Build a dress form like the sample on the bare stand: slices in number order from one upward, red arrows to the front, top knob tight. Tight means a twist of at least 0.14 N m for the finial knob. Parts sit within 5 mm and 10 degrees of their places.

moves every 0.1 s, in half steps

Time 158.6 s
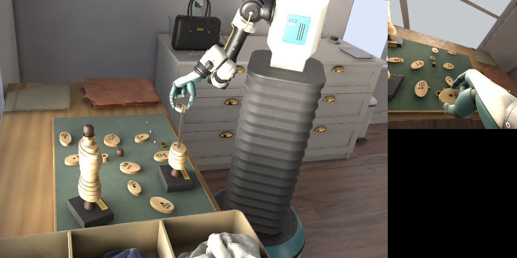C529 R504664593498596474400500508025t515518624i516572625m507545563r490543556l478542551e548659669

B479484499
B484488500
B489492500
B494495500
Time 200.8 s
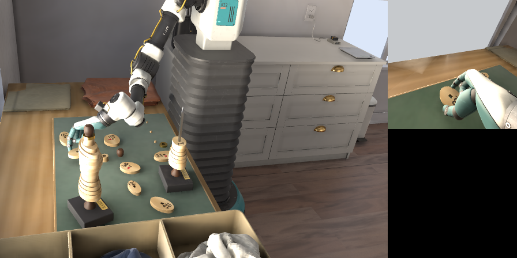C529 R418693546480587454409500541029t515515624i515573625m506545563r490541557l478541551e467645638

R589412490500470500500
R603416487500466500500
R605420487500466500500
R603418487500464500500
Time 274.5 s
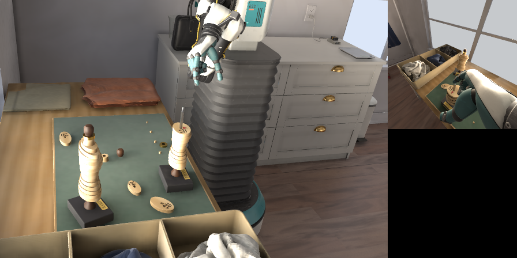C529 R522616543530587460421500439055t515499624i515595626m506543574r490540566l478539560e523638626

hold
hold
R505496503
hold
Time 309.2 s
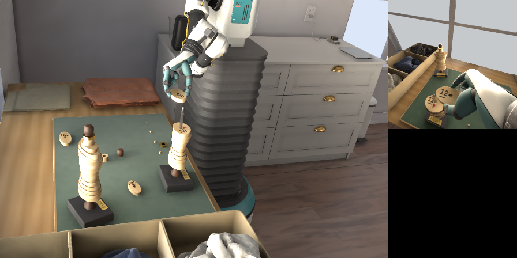C529 R499629541515587452404500470027t516517624i516574625m507545563r490543556l478542551e515637635

hold
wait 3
R511496481
R518496460500502500500
R525496446
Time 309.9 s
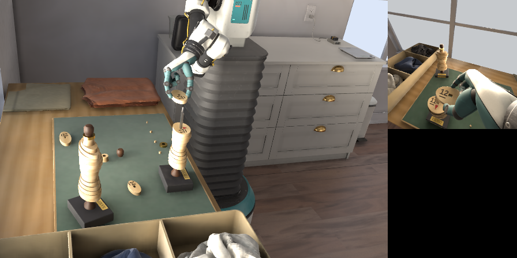C529 R501629537515587452404500471027t516517624i516574625m507545563r490543556l478542551e517635632

R526496447
R517498463
R509498482
R503500496
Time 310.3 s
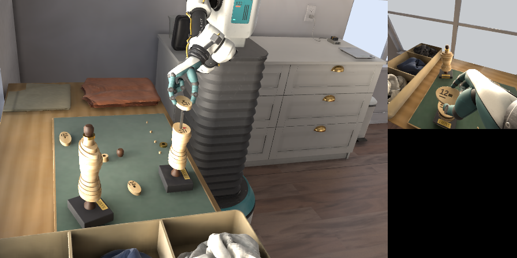C529 R504630528514587453404500471027t516517624i516574625m507545563r490543556l478542551e521629628

hold
R501500502
hold
R502498504
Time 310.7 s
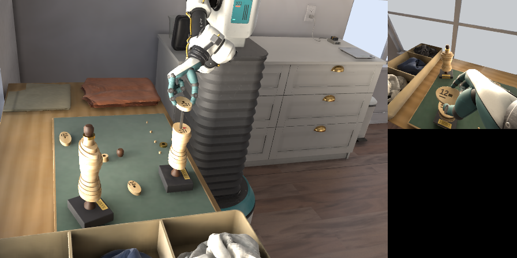C529 R504630528514587452404500471027t516517624i516574625m507545563r490543556l478542551e521629628

hold
hold
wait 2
R501498502
R501500502
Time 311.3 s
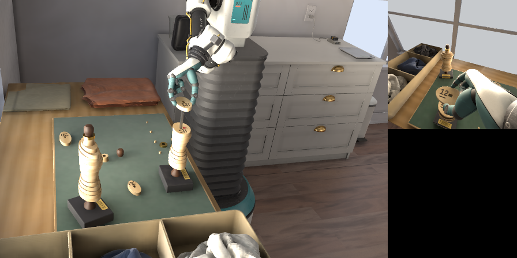C529 R504630528514587452404500471027t516517624i516574625m507545563r490543556l478542551e521629628

R501502502
R502502504
R502502504
R502502504
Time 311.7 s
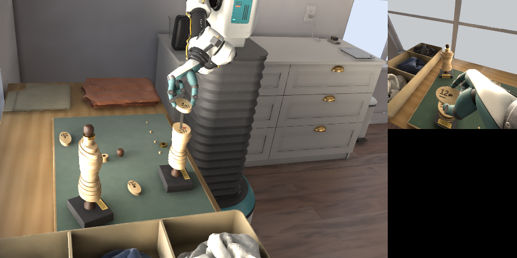C529 R504631528514587452404500471027t516517624i516574625m507545563r490543556l478542551e521630629

R501502502
R501504502
R501504502
R502506504
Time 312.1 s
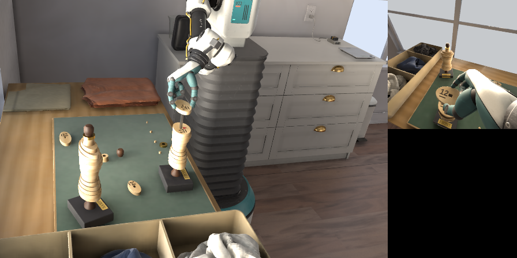C529 R504633528514587452404500471027t516517624i516574625m507545563r490543556l478542551e521630629

hold
R502500504
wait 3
R502498504
R502502504
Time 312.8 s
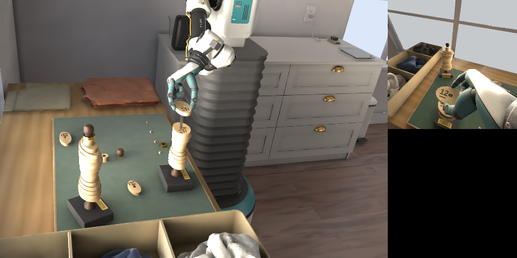C529 R504634528514587452404500471027t516517624i516574625m507545563r490543556l478542551e521631629

R502506504500498500500
R502512504
R500520504
R502530504
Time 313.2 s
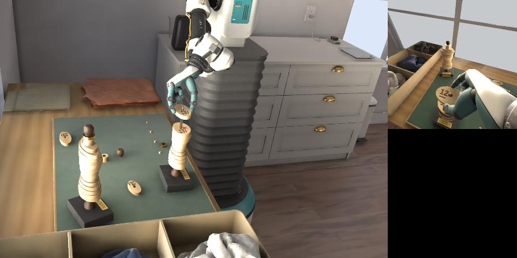C529 R504638528515587453404500470027t516517624i516574625m507545563r490543556l478542551e520632631

R502546504
R502556504
R502550504
R501532502
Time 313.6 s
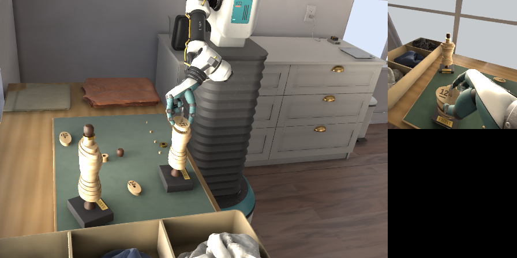C529 R504648528515587453404500470027t516517624i516574625m507545563r490543556l478542551e520636634

R501514502
R502504504
R502500504
hold
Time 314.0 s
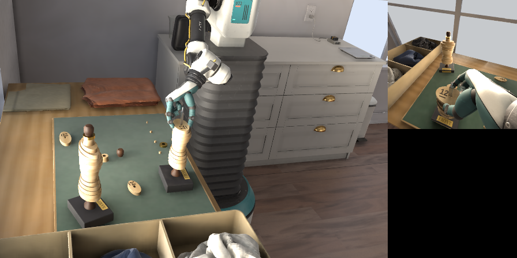C529 R504650528515587452404500470027t516517624i516574625m507545563r490543556l478542551e519637635

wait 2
Rt501513498i501487497
Rt500499500i500499500
Rt500498500i500502500
Rt500496500i500504500
Rt500491500i500510500m500499503r500499502l500499501
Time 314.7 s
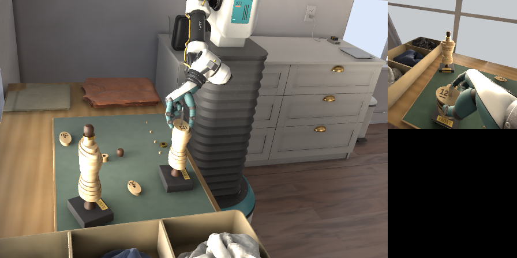C529 R504650528515587453404500470031t516514624i516576625m507545563r490543556l478542551e519637635

R499494507t500486500i500516500m500499507r500500504l501497503
R487480533t500489500i500512500m500498508r500499504l500499504
R470468561503498501500t500495500m500499507r500498506l500499503
R444478581505498502500m500500505r500498505l500499506
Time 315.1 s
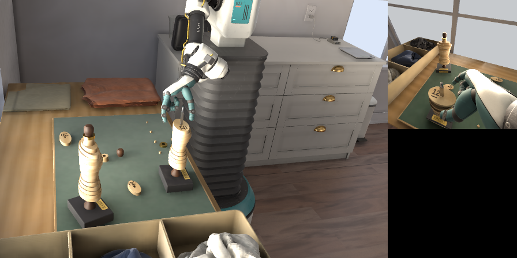C529 R500646536515587453405500470050t516502624i516591625m507543572r490541562l478540555e516640637

R422500587508496503500t499501500r500499504
R403524579509496505500
R392536566509496505500r500500502
R389544554511496504500
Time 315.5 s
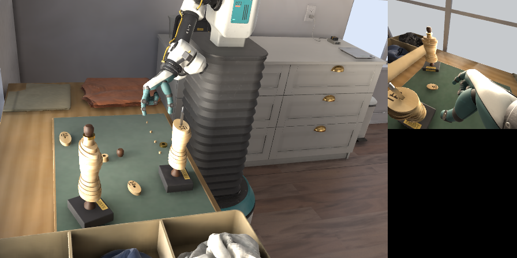C529 R481652551514590459405500467049t515503624i516591625m507544574r490541565l478539559e496646649

R385544552510496502500
R386540549508496503500l501500500
R384540550509496505500
R385540547509496505500
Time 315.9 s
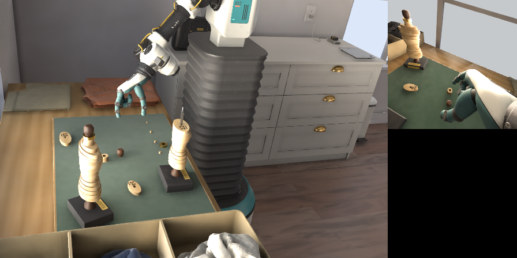C529 R459661561513593465406500465049t515503624i516591625m507544574r490540566l479539559e468639664

R383542544509498505500
R384542541509498505500
R384544541509498505500
R385544538509498505500
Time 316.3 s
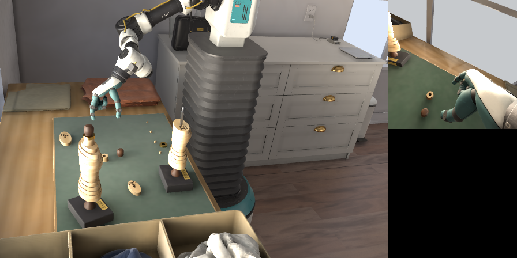C529 R439669569512595470407500463049t515503624i516591625m507544574r490540566l479539559e447620674

R384548536509498505500
R382550533509498505500
R384554532509498505500
R389556527509500505500
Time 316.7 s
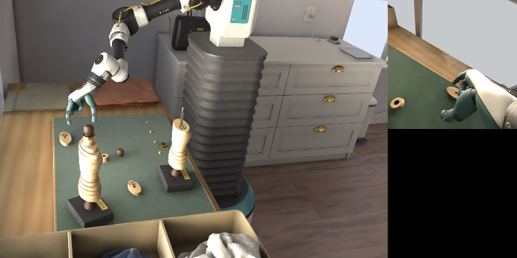C529 R416680576510597476408500462049t515503624i516591625m507544574r490540566l479539559e442612677

R399558525509500505500
R423554520
R451544513504500503500
R479526508
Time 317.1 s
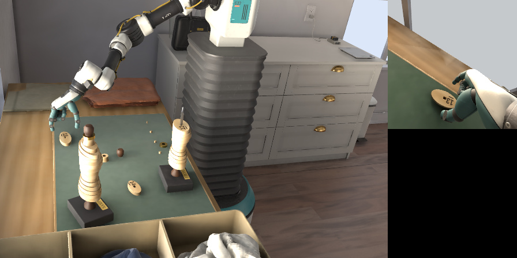C529 R399691581509598480408501462049t515503624i516591625m507544574r490540566l479539559e448622674

hold
hold
hold
R503496501
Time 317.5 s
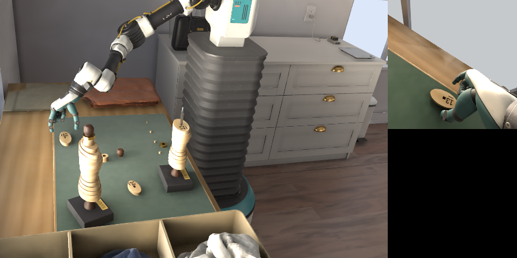C529 R398692581508598481408500462049t515503624i516591625m507544574r490540566l479539559e450623673

hold
hold
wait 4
R505494502
hold
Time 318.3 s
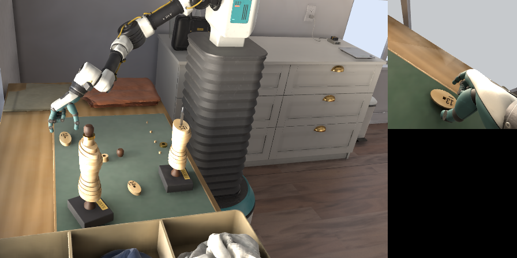C529 R398692581508598481408500462049t515503624i516591625m507544574r490540566l479539559e450624673

hold
hold
R504506498t500505500i499495500
R506516495500498500500
R508528494t500505500
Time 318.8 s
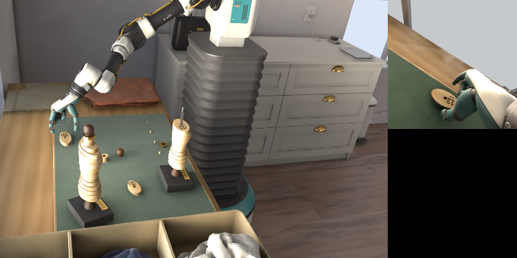C529 R399694580508598481408500462044t515506624i515587625m507544574r490540566l479539559e452625671

R507528496t500505500i500495500
R506526499t500504500i500495500
R504520500t500504500i500495500
R504512500t500504500i500495500
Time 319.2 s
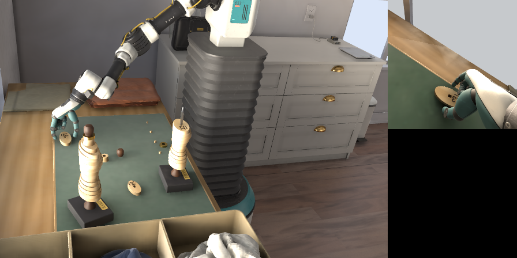C529 R399699580509598481408500461038t515510624i515582625m507544574r490540566l479539559e456630668

R504504503i500495500
R504498503t500503500i500495500
Rt500504500i500495500
Rt500504500i500495500
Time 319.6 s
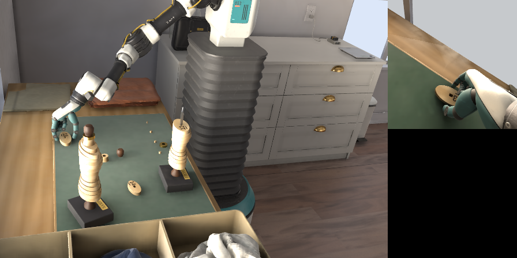C529 R399701580508598481408500461031t515514624i515577625m507544574r490540566l479539559e457631667

Rt500504500i500494500
Rt500504500i500494500
Rt500504500i500494500
Rt500501500i500497500
Rt501510498i502489497m500500499r500500499l500500499
Rt502520496i503479494m500500497r500500497l500500498
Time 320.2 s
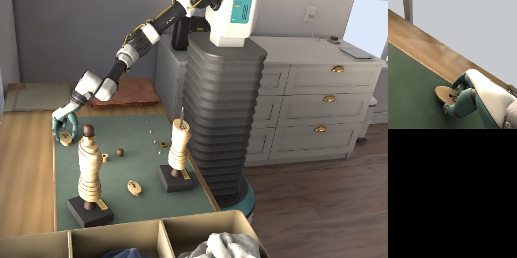C529 R399701580508598481408500461024t515519624i515571625m507544573r490540565l479539559e457631667

Rt502526493i504474491l501500497
Ri503476492m500500497r500500497
Rt502527493i503475492m500500497r500500497l501501497
Rm500500497
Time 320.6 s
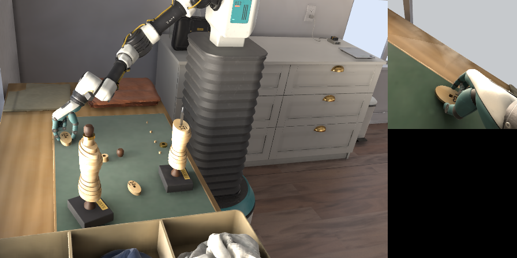C529 R399701580508598481408500461022t515519624i514570625m507544569r490540562l479539555e457631667

Rm500500497r500500497l500500498
Rm500500497r500500497l500500498
hold
Rm500500497r500501497l500501498
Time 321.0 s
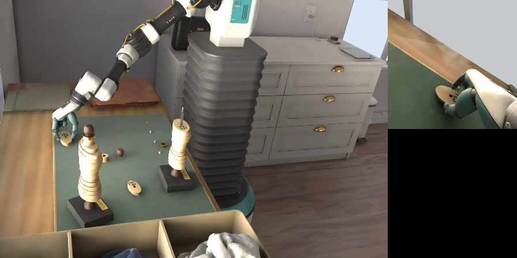C529 R399701580508598481408500461023t515519624i514570625m507544566r490540559l479540553e457631667

R503488501
R505474502
R514454497m500501498r499501499l500501499
R530432494500502500500
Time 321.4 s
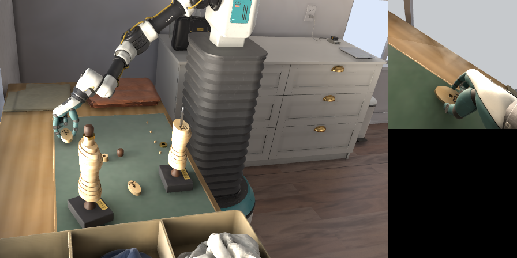C529 R400697579508598481408500461023t515519624i514570625m507544564r490541557l479540552e455628669

R555418484
R580414477500502500500r500501499l500501499
R596420469500502500500
R604426467500504500500
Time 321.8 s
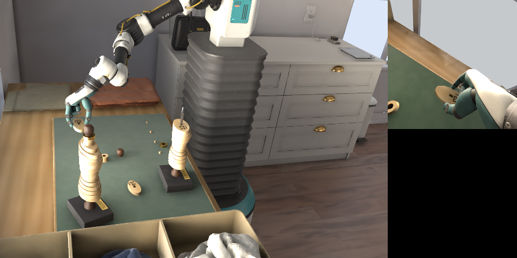C529 R416681573508598480407500463023t515519624i514570625m507545563r490542556l478542551e448621673

R608428465
R609430464502502499500
R607430464502502499500
R607430464
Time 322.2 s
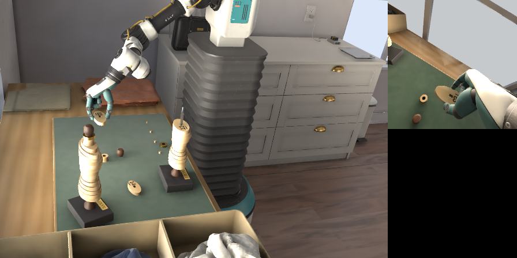C529 R436667566507598481406500465023t515519624i514570625m507545563r490543556l478542550e454627667

R608432465500502500500
R608432465500504500500
R609432464
R608432465500502500500
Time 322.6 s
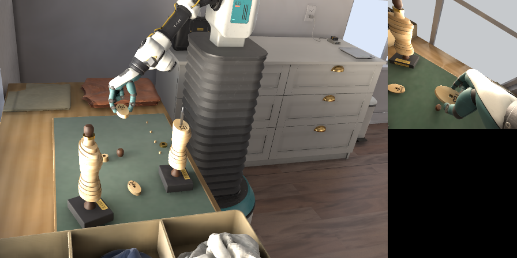C529 R457655558507598480406500467023t515519624i514570625m507545563r490543556l478542550e472636654

R608432465500502500500
R606432466
R606432466500504500500
R606432466
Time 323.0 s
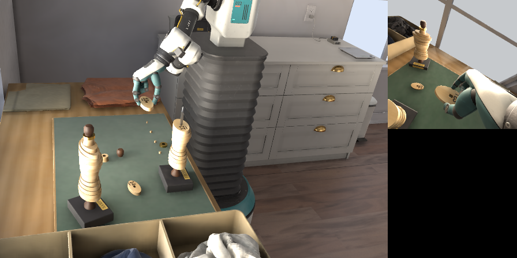C529 R477642550507598480405500469023t515519624i514570625m507545563r490543556l478542550e495637639

R605432469
R603434470500502500500
R590442474
R572456478500502500500
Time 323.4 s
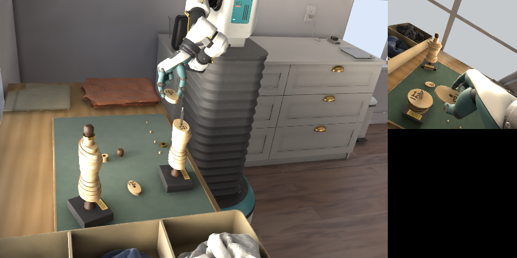C529 R496630543506598481405500470023t515519624i514570625m507545563r490543556l478542550e516629628

R545472487
R522486496
hold
hold
